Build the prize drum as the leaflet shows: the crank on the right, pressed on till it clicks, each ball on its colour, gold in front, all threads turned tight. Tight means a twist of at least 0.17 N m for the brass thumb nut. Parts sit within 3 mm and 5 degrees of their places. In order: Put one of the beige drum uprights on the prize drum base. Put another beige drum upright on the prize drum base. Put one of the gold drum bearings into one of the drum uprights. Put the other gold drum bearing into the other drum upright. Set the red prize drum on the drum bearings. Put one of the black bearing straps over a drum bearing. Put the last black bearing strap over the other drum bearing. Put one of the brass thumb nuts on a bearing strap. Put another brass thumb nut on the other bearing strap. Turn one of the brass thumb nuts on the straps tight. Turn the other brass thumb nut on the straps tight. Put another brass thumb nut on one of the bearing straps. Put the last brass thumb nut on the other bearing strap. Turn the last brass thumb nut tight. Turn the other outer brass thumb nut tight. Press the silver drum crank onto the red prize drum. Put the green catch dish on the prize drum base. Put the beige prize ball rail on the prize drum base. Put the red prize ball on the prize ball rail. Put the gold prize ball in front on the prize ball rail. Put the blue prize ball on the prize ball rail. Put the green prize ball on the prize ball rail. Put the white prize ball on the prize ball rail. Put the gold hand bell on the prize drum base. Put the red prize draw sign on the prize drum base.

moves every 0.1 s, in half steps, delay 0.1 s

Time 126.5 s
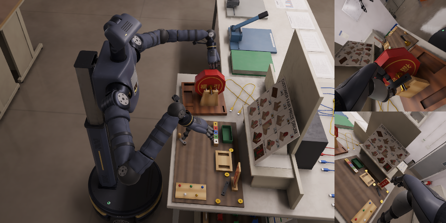C546 R534776487500600500598500519096t515488623i521606624m504606625r487607622l472604602e463772434 L574829667517598495499505600006t515469625i516441626m506455565r490458558l478458553e492782690

L502502499
hold
L502500499
hold
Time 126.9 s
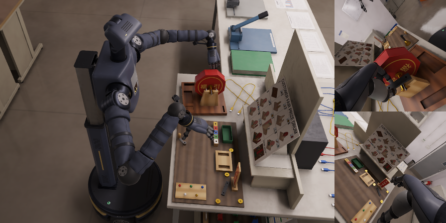C546 R535776486500600500598500519096t515488623i521606624m504606625r487607622l472604602e463772434 L574830667517598495499505600006t515469625i516441626m506455565r490458558l478458553e492782690

hold
L500502500501500502500
L500502500499500503500
L500504500500500504500
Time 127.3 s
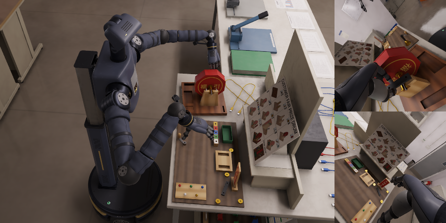C546 R535776486500600500598500519096t515488623i521606624m504606625r487607622l472604602e463772434 L574830667516599495499505600006t515469625i516441626m506455565r490458558l478458553e492782690

L501504502498500507500
L503504503495500508500
L503506503493498509500
L503506503493498511500
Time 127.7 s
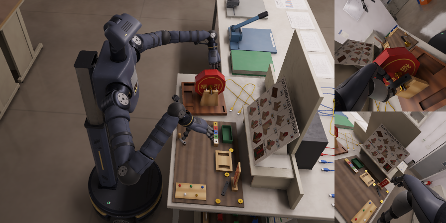C546 R535776486500600500598500519096t515488623i521606624m504606625r487607622l472604602e463772434 L574831667512599493499507600006t515469625i516441626m506455565r490458558l478458553e495782688

L503504503495498510500
L503502501495500508500
L500502500498502505500
L499500498
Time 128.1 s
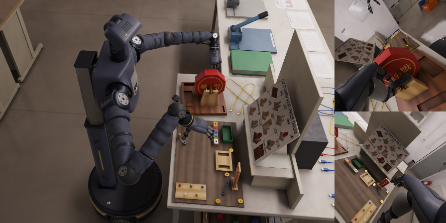C546 R535776486500600500598500519096t515488623i521606624m504606625r487607622l472604602e463772434 L575832668504599488497512599006t515469625i516441626m506455565r490458558l478458553e500783684

L501500497501504502500
hold
L501500497500504500500
L499500498500504500500
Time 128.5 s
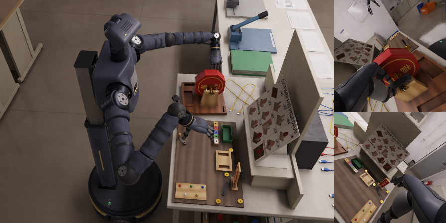C546 R535776486500600500598500519096t515488623i521606624m504606625r487607622l472604602e463772434 L575832667503599488499512599006t515469625i516441626m506455565r490458558l478458553e501782683

L499500498501504502500
hold
L502502499503498503500
L502504499506496504500
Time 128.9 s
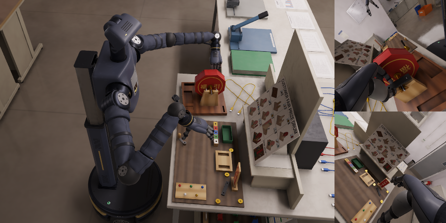C546 R535776487500600500598500519096t515488623i521606624m504606625r487607622l472604602e463772434 L575832667502599488502512599006t515469625i516441626m506455565r490458558l478458553e502782682

L502506499508496505500
L502508499508496505500
L502504499506498504500
hold
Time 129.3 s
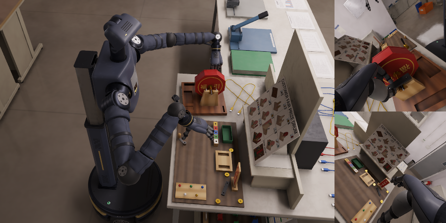C546 R535776486500600500598500519096t515488623i521606624m504606625r487607622l472604602e463772434 L575833667498600494498506600006t515469625i516441626m506455565r490458558l478458553e503782681

L498500501
hold
hold
hold
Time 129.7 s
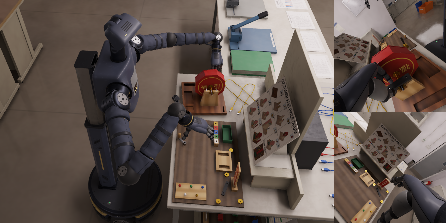C546 R535776486500600500598500519096t515488623i521606624m504606625r487607622l472604602e463772434 L575833667497600495498505600006t515469625i516441626m506455565r490458558l478458553e504782681

L500506500501500502500
L500510500501500504500
L501510497
L501510497503500501500
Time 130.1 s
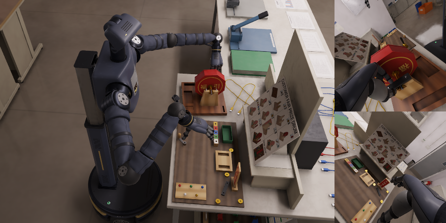C546 R535776486500600500598500519096t515488623i521606624m504606625r487607622l472604602e463772434 L575835667495600495498505600006t515469625i516441626m506455565r490458558l478458553e504782680

L500508500
L500504500
L500502500
hold
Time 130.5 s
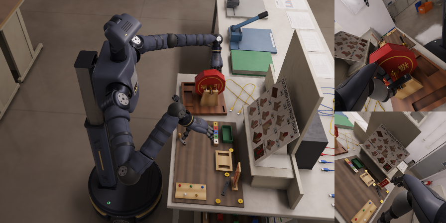C546 R535776486500600500598500519096t515488623i521606624m504606625r487607622l472604602e463772434 L575836667495600496498504600006t515469625i516441626m506455565r490458558l478458553e505782680

hold
Lt500495499i501504499
Lt500499500i500501500
Lt500502500i500499500
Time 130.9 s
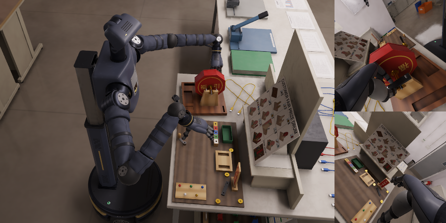C546 R535776486500600500598500519096t515488623i521606624m504606625r487607622l472604602e463772434 L575836667495600496498503600007t515469625i516440626m506455565r490458558l478458553e505782680

Lt500503500i499497500
Lt500504500i499496500
Lt500506500i499493500m500500502r500500502l500500501
Lt500503499m500502504r500501504l500502504
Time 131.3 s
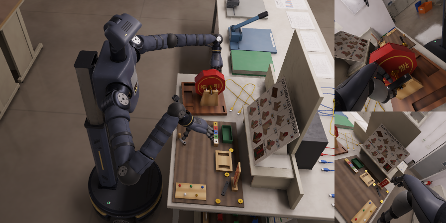C546 R535776486500600500598500519096t515488623i521606624m504606625r487607622l472604602e463772434 L575836667495600496498503600012t515473625i515437626m506455565r490458558l478458553e505782680

Lm500501503l500501503
Lm500502505r500500504l501502503
Lt500499500r500499503l501501503
Lm500501504r500500502
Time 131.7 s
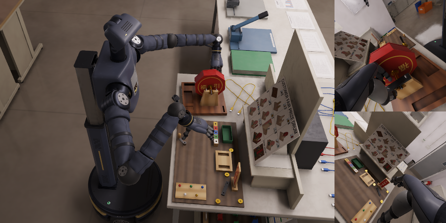C546 R535776486500600500598500519096t515488623i521606624m504606625r487607622l472604602e463772434 L575836667495600496498503600016t515475624i515432626m506457570r490459563l478460557e505782680

Lr500500502
Lm500499502l500500501
hold
Lr500501501
L498494501m500499501
L499486503
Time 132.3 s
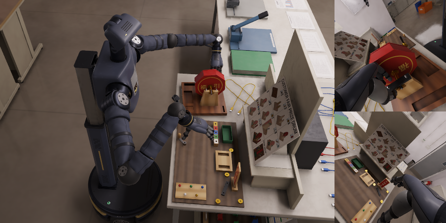C546 R535776486500600500598500519096t515488623i521606624m504606625r487607622l472604602e463772434 L575836667495600496498503600015t515474624i515431626m507457573r490460565l478461559e505782680

L500472506
L500454511
L500450513
L499458513
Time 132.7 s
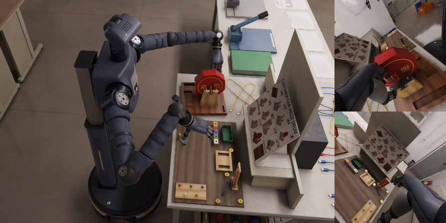C546 R535776486500600500598500519096t515488623i521606624m504606625r487607622l472604602e463772434 L575829669495600496498503600015t515474624i515431626m507456574r490460566l478461559e504780681

L500472511
hold
hold
L500500500
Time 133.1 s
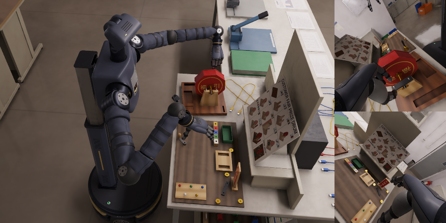C546 R535776486500600500598500519096t515488623i521606624m504606625r487607622l472604602e463772434 L575824671495600496498503600015t515474624i515431626m507456574r490460566l478461559e505778682

hold
Rm500499500
Ri498500500m500485500r500492501l500499501
Ri496500500m500453485r500462496l502480507
Ri495500500m501445465r502437471l505448498
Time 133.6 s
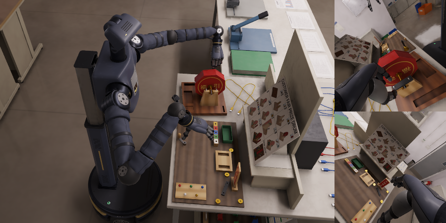C546 R535776486500600500598500519096t515488623i520606624m504597625r487601622l472603603e463772434 L575824671495600496498503600015t515474624i515431626m507456574r490460566l478461559e505778682

Rm502458453r502447450l507438471
Ri498500500m502482464r502474451l505459452
Rr501495473l502487464
Rl500500483
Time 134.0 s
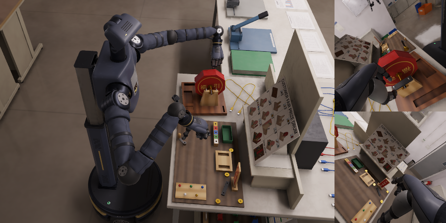C546 R535776486500600500598500519072t515488623i516605624m506544577r489540571l479538570e463772434 L575824671495600496498503600015t515474624i515431626m507456574r490460566l478461559e505778682

hold
R504506499500502500500t500508501i500492501r500500498l501500496
R509518497500504500500t500512501i500489501
R519538495500508500500t500513501i500487501
